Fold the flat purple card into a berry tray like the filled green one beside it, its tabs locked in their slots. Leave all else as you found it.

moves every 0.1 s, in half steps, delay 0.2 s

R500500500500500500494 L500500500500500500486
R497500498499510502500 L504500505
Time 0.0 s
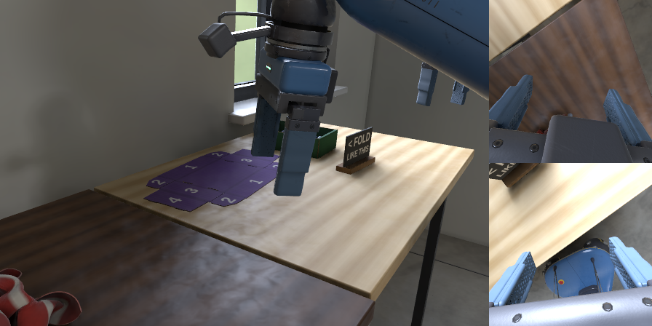C519 R605541477495600502589504545094e659509420 L510543367489599507522509403094e583512329

R489502496498528503500 L508502514503496499500
R482504495498542503500 L511502520504494500500
R478504494497550505500 L514504524504496500500
R476504493494554506500 L516504525504494500500
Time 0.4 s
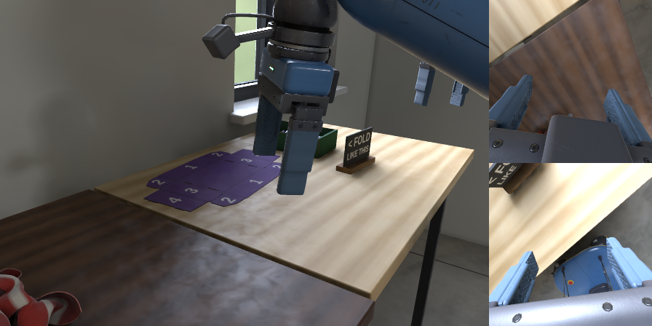C519 R604542476494600501595505531088e659509420 L511543369489599508524510403087e584512329

R477504492494558506500 L517504526506494501500
R475504491493564508500 L518502529507494500500
R472506489492568507500 L520504530507492500500
R470506488490572506500 L522504533507492500500
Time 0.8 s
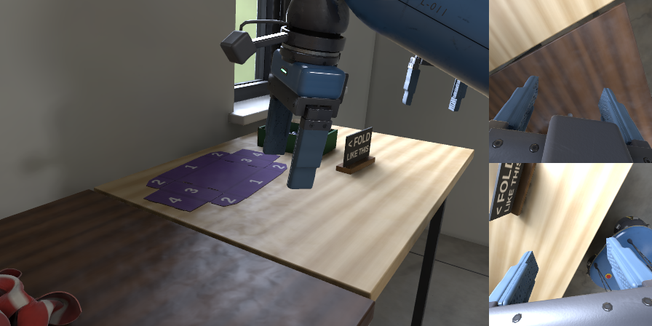C519 R598543475490600501599510488088e658509420 L515544375488599511528514405080e586512329

R470506488489574507500 L522504533507492500500
R468506487486578508500 L525504533507492500500
R467506486484580507500 L527504534508492498500
R467504486484582507500 L529504535509492496500
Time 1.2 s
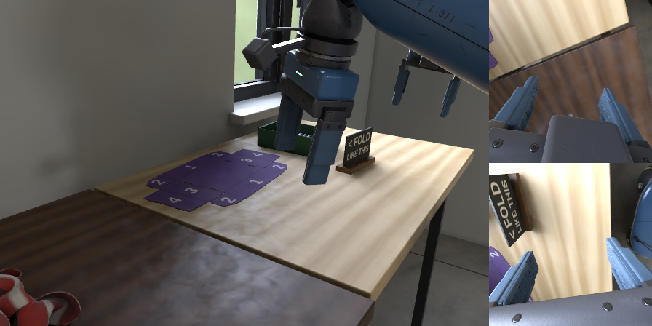C519 R592544472485599500576512437088e657509419 L519545383488598516534519408080e588513330

R468506484482584508500 L531504534509490496500
R467506481480586507500 L533504535508490498500
R467506481478586506500 L531504534508492498500
R467504481475586507500 L532502532509492496500
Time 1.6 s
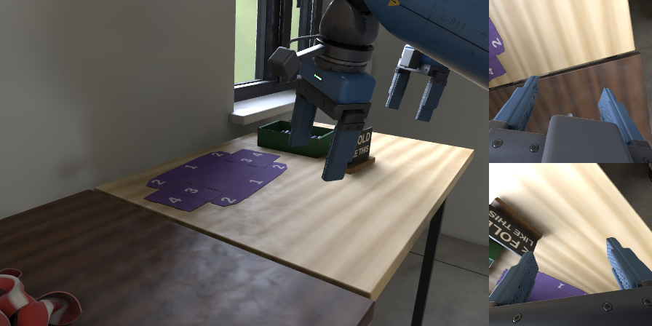C519 R584546468479598498522503403088e655508419 L526546390488597521541524412080e591514330

R467504481474586506500 L534502533509490496500
R466504478472584505500 L535504532507490495500
R468504479470584504500 L535504532508492493500
R468504479471584502500 L536502530508492493500
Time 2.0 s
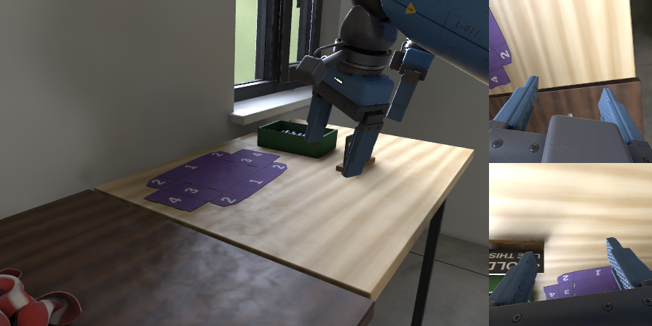C519 R576547464473596496458484411088e654508418 L534547398489596527548528417080e595514330

R469504478471582502500 L535502527508490493500
R471502479468578503500 L535502527507492495500
R472502480468576503500 L534502524507492495500
R474502481469574501500 L534500524508492493500
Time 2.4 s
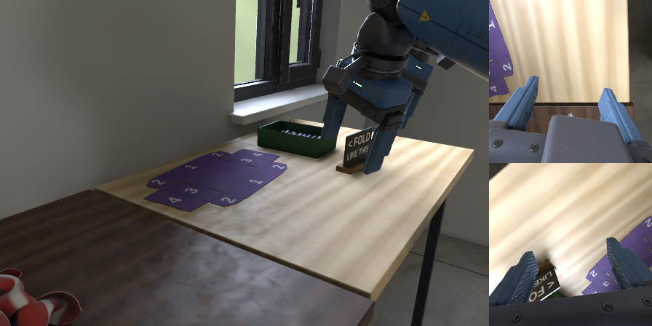C519 R569548459468594493415468458088e652508417 L541548405492594532555531422080e597515329

R477502480469570498500 L534500522507492492500
R476502482470566499500 L531502518506494494500
R476502482470562499500 L530502517506494494500
R480502482471556498500 L530500517506494494500
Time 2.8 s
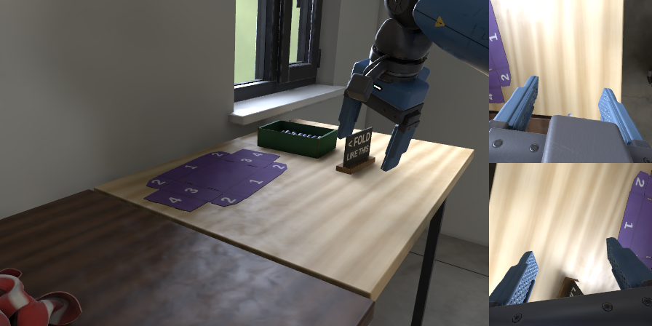C519 R563549455463592490408465518088e651507416 L549548410494593536561532428080e600515328

R482500483473552499500 L526500515504494493500
R484500484478548499500 L524500514504494493500
R486502488480542498500 L521500512505496496500
R491500492485528498500 L515500506504498498500
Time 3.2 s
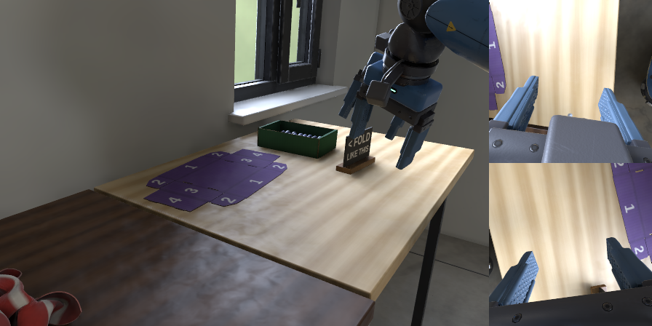C519 R559549451459590488425474561088e650507416 L555548413497592539566531432080e602516327

R496498495
hold
R500500500500500500500
L500500500
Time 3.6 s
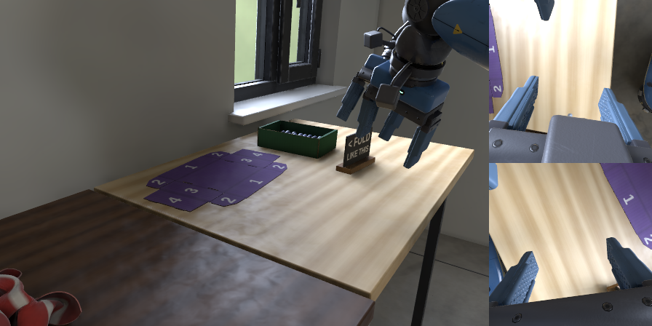C519 R557549449458590487436481574088e649507415 L558548415498591541568532434080e603516327

hold
B501499501
B504498502
B508496504
B512493506
B515491509
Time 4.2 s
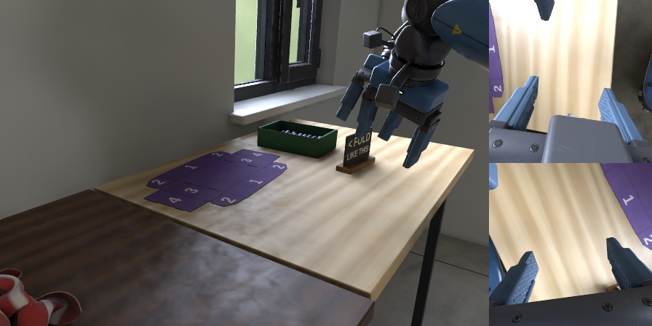C519 R557549450458590487436481574088e649507416 L557548415498591541568532434080e602516327

B519489511
B522488512
B525486514
B527485516
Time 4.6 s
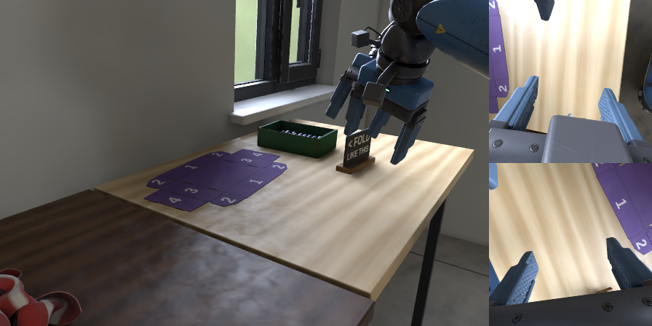C519 R551549454458590486434481573088e644507423 L553548419497591541570532436080e600516333

B530483517
B532483518
B534482519
B535481520
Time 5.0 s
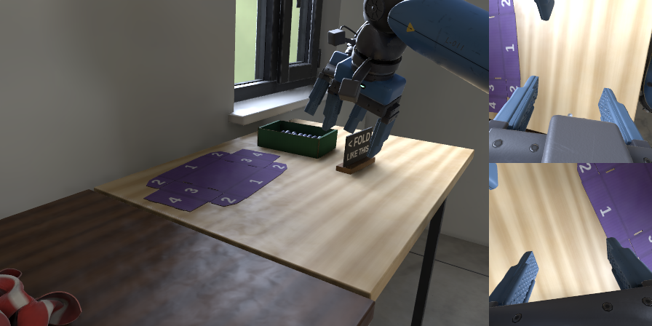C519 R543549461459590484431481570088e636507435 L546548426495591541572532438080e596516343

B536480520
B537479521
B537479521
B536480521
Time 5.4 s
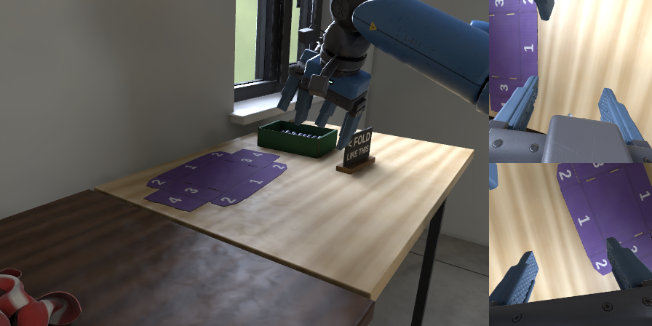C519 R528549471460590481426481565088e624507450 L534548437492591540576532444080e590516356

B536480520
B535481520
B534482519
B532483518
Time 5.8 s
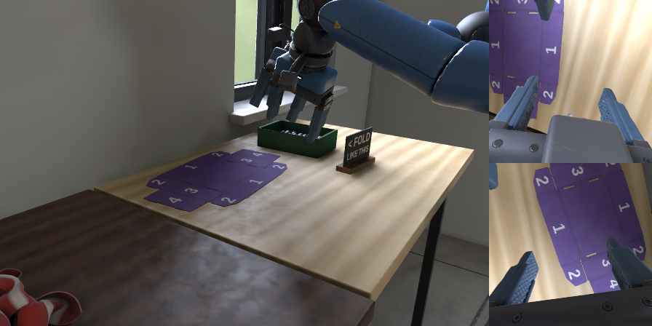C519 R514549480462590479422481560088e611507465 L522548446490591540580532449080e584516369

B530483517
B527484515
B524486514
B521488512
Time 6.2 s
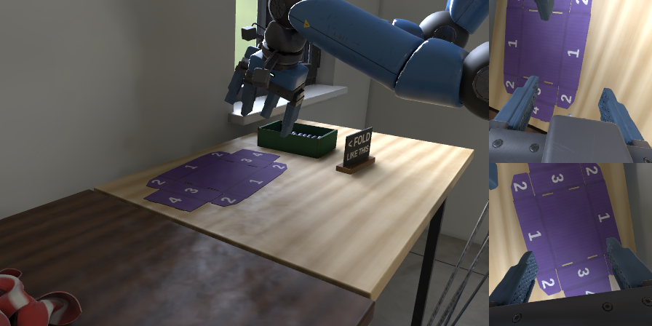C519 R502549486463590477419481556088e599507478 L512549453488591539582532453080e577516380

B518490510
B515492508
B511494507
B507496505
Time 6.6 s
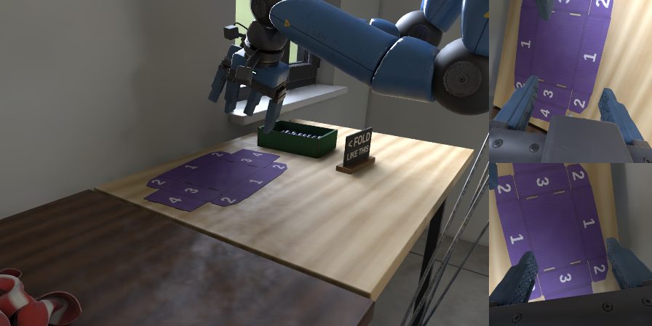C519 R493549492464590475417481553088e590507486 L504549458486591539584532456080e572516388

B504498502
hold
hold
hold
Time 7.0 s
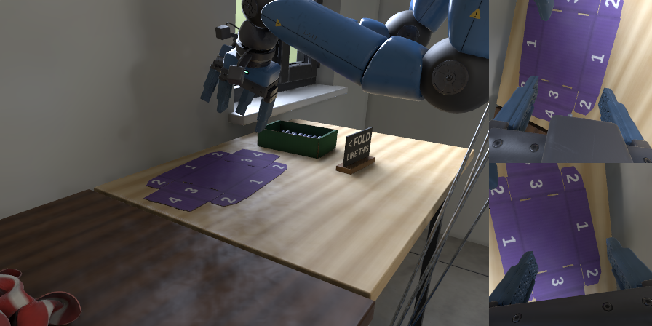C519 R488549493464590474416481551088e586507489 L500549460485591538585532458080e570516390

hold
hold
R500502500 L500502500
R500512500e500512500 L500512500e500512500
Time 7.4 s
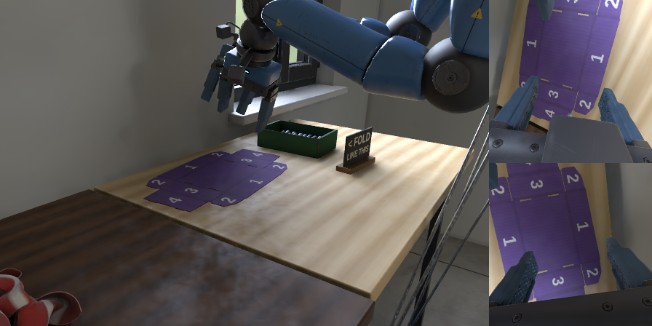C519 R488549493464590475416481551088e587507489 L500548460485591538585532458080e570516390

R500526500e500528500 L500526500e500528500
R500538500e500540500 L500540500e500538500
R500544500e500542500 L500544500e501542498
R500542500e500542500 L500542500e500542500
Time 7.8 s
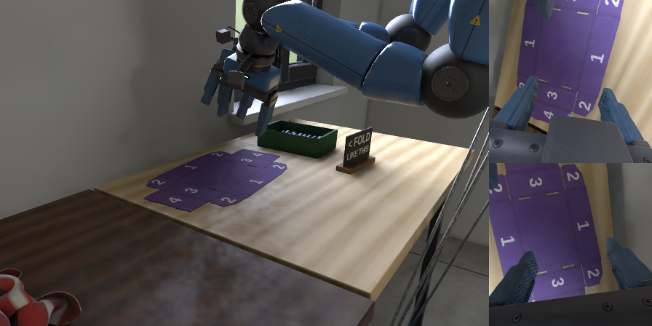C519 R488553493464590475416481551088e587510489 L500552460485591538585532458080e570519390

R500530500e500538500 L500530500e499538502
R500512500 L500512500
hold
hold
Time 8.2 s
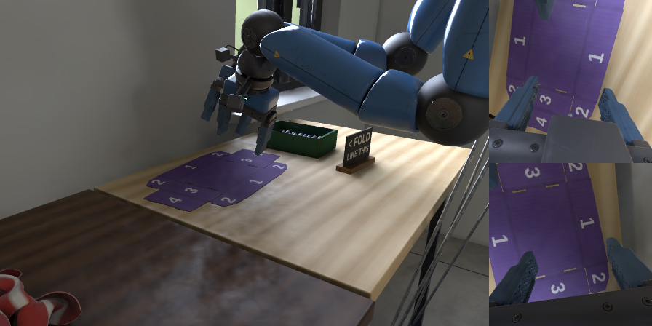C519 R488562493464590474416481551088e586519489 L500561460485591538585532458080e570528390

hold
hold
R495526497493498496500
R490550494483496493500
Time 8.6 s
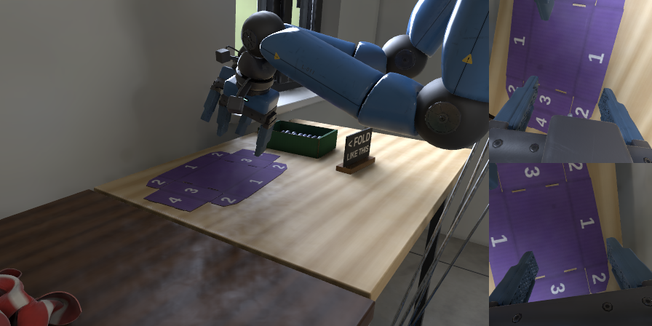C519 R488562493464590475416481551088e586519489 L500561460485591538585532458080e570528390

R487558495482496492500
R486558497482496492500
R486556497481494494500
R489554496482494495500
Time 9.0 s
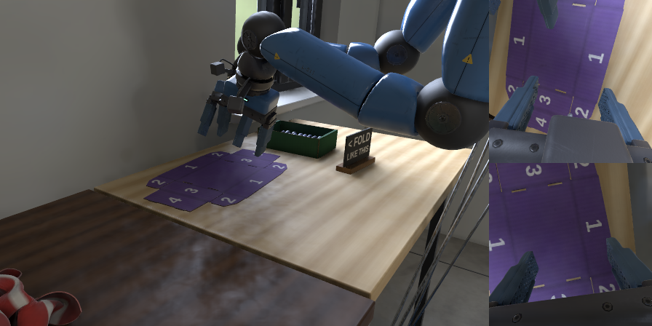C519 R486571492469588465414490551088e582516491 L500561460485591538585532458080e570528390

R495548497490498494500
R500540500
R503522499
hold
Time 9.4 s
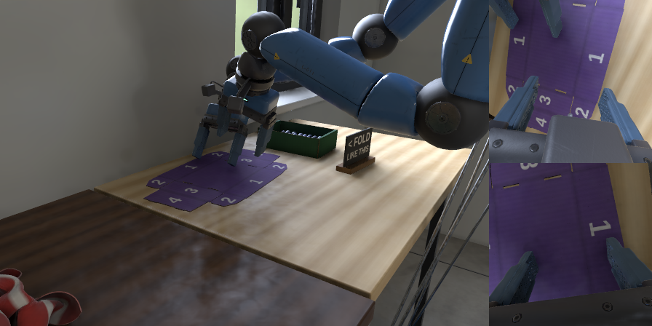C519 R484583491475585453412500548088e571508496 L500561460485591538585532458080e570528390

R505518499501500498500
hold
R507518495 L500504500498500499500
R522518478 L512518495492502498500
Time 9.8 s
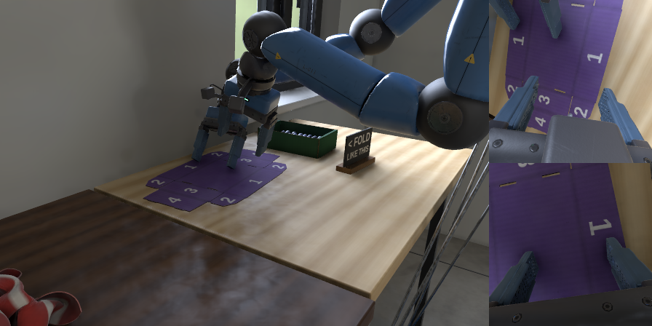C519 R483583491474584453412500548087e570507496 L500561460485591539585532458080e570528390

R541518457 L524534491484504496500
R558518439 L530538487481504494500
R566518429 L533538487482504495500
R562518432 L533540487482504495500
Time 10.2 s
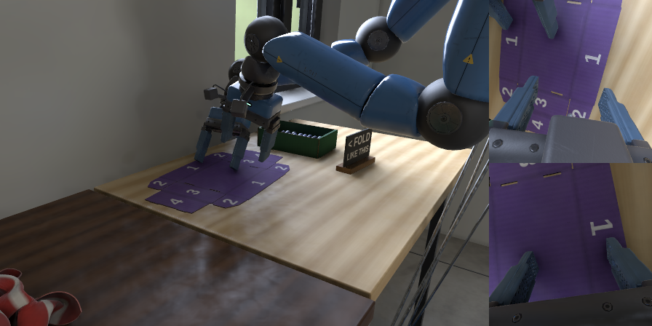C519 R486583488474585453412500548087e575512494 L503565459487594533585527454080e570528390

R551516444 L530540487481502494500
R532504465 L529540486481502494500
R512494486 L529538486482504495500
R491494504 L530538487482504495500
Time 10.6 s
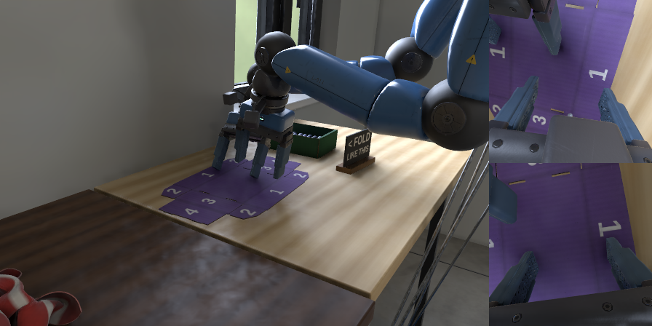C519 R498583476474585454413500548087e590521486 L510574456492598519585517449080e572529390

R477502512 L529538489482504495500
R483514509 L517532494489502496500
R495518504 L504526498497500498500
R503520502 L500514500
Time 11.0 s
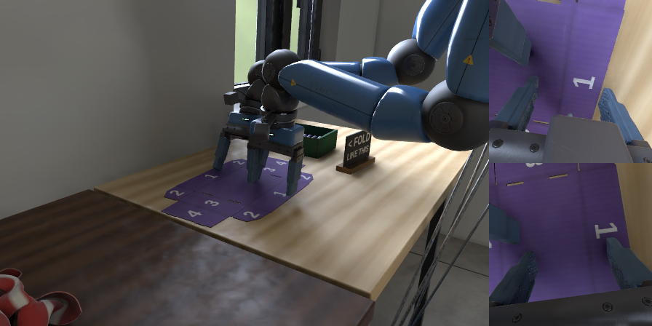C519 R497583475475585454412500548088e589521486 L516582453496600507584507446080e573529391

hold
L497508501
hold
hold
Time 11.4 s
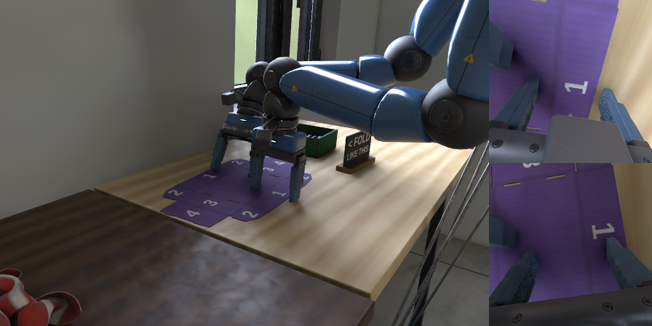C519 R496583475474584453412500548087e587520487 L518585452497600504583504445080e572528391

R502522501 L487506499502504501500
L476506498502508501500
R503524502 L478506499
L484506500499502502500
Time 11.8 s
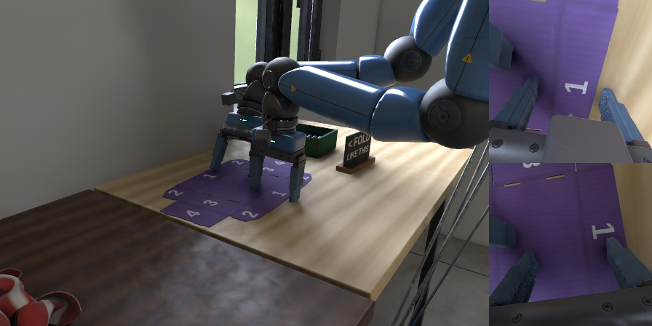C519 R496583475474584453412500548087e587520487 L517585452498600504583503444080e572528392

L488504500490500510500
L488504500482498515500
L487502499489486512500
L484504496500474504500
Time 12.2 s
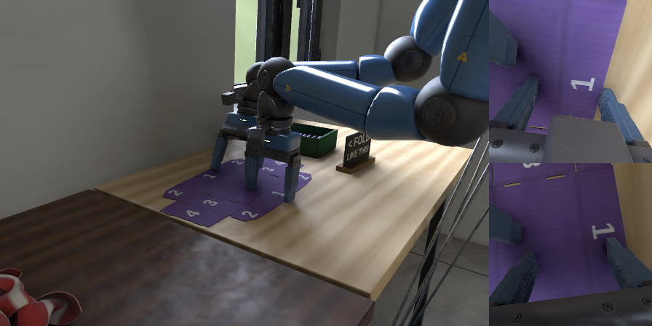C519 R496583475474584453412500548087e587520487 L515585452497600500582503443081e570528393

L488504498515480495500
L489502503526492487500
L488498505531498486500
L489496507531502486500
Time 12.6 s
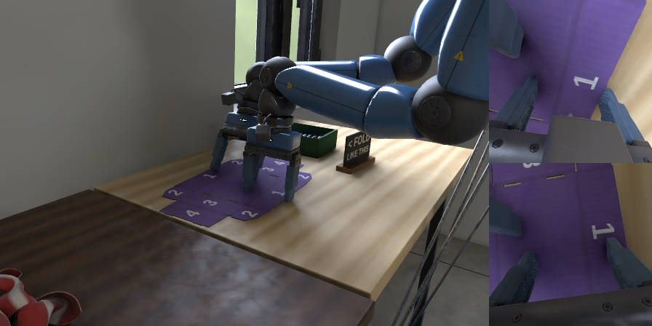C519 R496583475474584453413500548087e587520487 L514585451496600498589503454081e570528393

L491496508527514490500
L491494511524524495500
L489486512518516497500
L483478509515504495500
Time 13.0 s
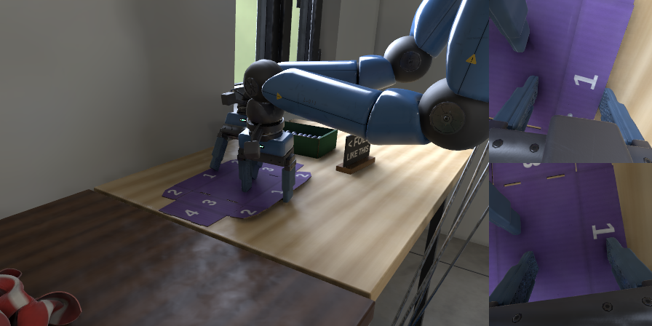C519 R495583476474584453413500549088e587520487 L514585451508598519587503451081e571528390

L478472510512498495500
R505524499 L474472513509498496500
L470474515507496495500
L465478517507494495500
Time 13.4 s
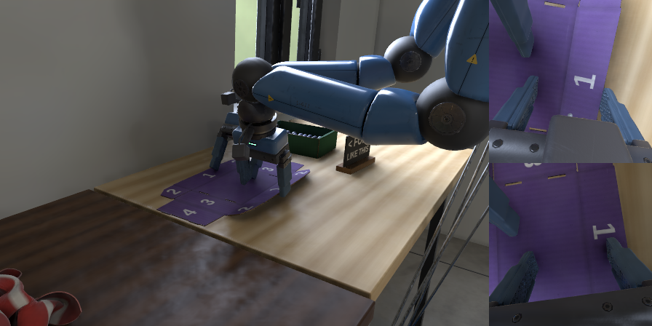C519 R495583476473584453413500550088e588520487 L513581453514595529584504446081e569528390

L457490515509494496500
L454498513508498498500
L451498509507500500500
L452496507505500499500
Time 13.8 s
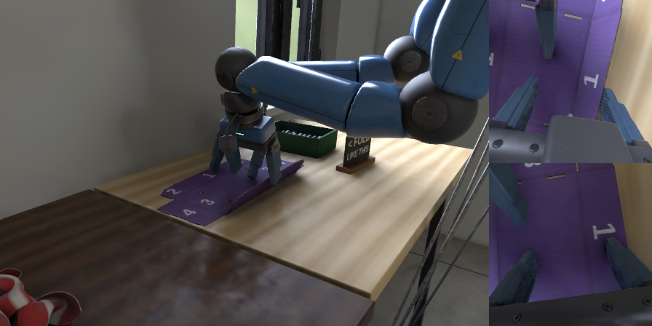C519 R495583476473584453413500550088e587520487 L507576455518592535586503449080e563527392

L456502505
L463504504499500502500
L473486503487498506500
R506522497 L476470505476496509500
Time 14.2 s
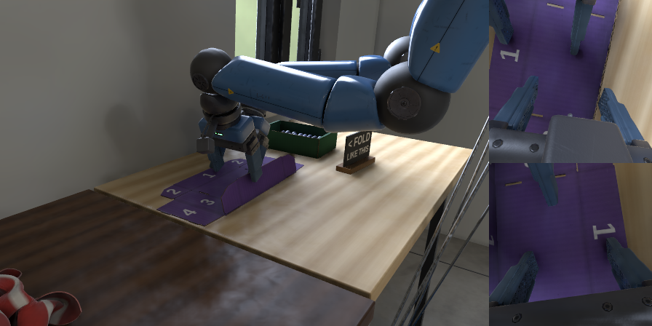C519 R495583476473584453413500550088e588520487 L498576457519591538586503449080e556525395

R509508496 L458486525469496510500
R518496489501498498500 L438514543469496510500
R535496474501502498500 L445528544475496507500
R551498463500506500500 L462530534481496505500
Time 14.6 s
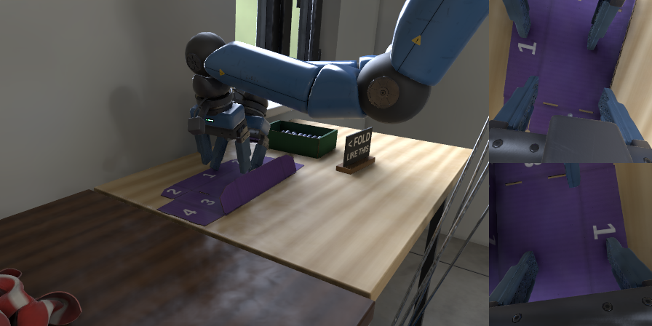C519 R496583476474585454413500549088e588520487 L491573459514596524587500451080e550521402

R539510472 L471530527483496506500
R515518490 L474530525484496507500
R504520498 L484530521487498506500
L495528513491498504500
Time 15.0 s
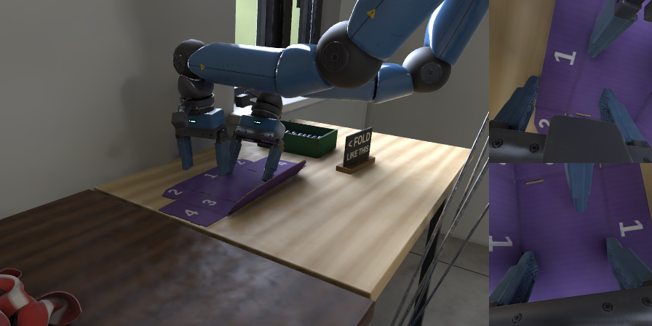C519 R504583470472585455414500552088e598525483 L481579467509599507589495454080e538511414

L499518506
L499506502499500502500
hold
hold
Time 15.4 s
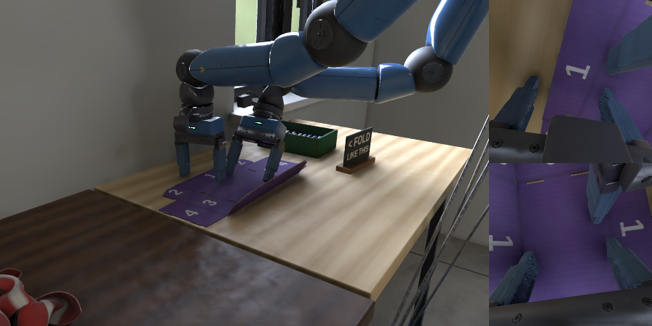C519 R504583470472584454414500552087e598525483 L479585470506600500589495456080e535506420

hold
hold
L497504501
L496504500
hold
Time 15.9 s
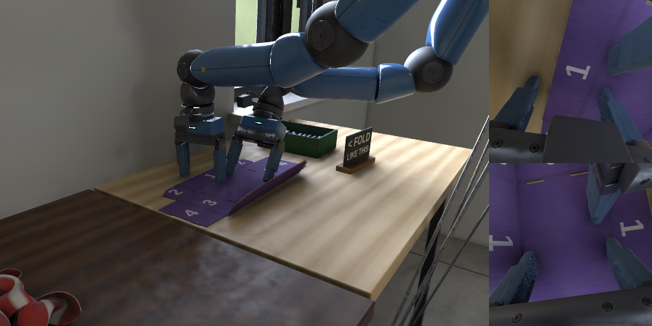C519 R504583470472584454414500552087e598525483 L479584470505600500589496455080e535506420

hold
hold
R504522498 L509506496500504500500
L520510493500506500500
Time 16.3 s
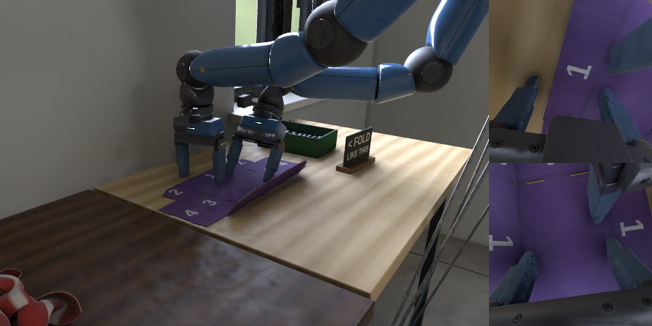C519 R504583470472584454414500552087e598525483 L479585470505600500589496455080e535506420

L518508492
R503524499 L516508493
L510506494
L506506497497502498500
